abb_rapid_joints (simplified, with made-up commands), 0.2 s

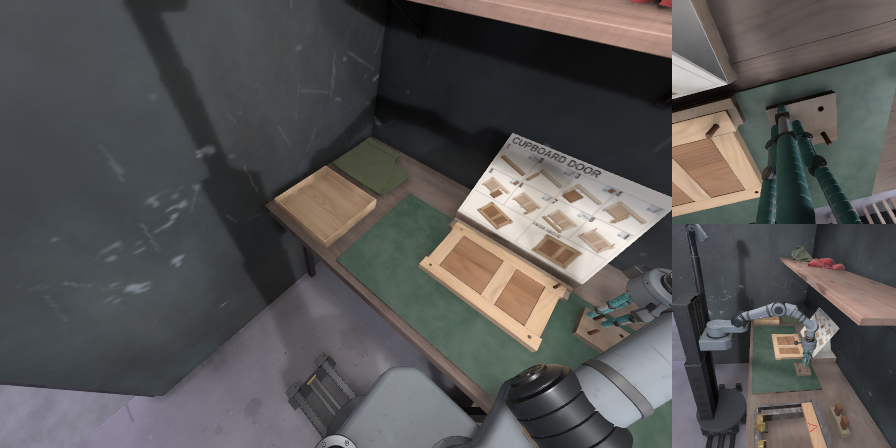R joints 3 15 58 64 -18 68 -65, 673 -153 873, 0 0 -100, 49 -87 0, 26. Torso joints 764. Base. Camera -7 221 1589, 43 43 -80, 71 -71 0
MoveAbsJ [2.7,15.0,58.1,64.0,-18.5,67.8,-65.5], v10, fine, tool0;
g_MoveTo 25.5;
Set_torso [763.7];
Set_base [0.0,0.0,0.0];

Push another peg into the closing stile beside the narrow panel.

MoveAbsJ [2.6,15.2,58.3,64.3,-18.3,67.2,-65.3], v20, fine, tool0;
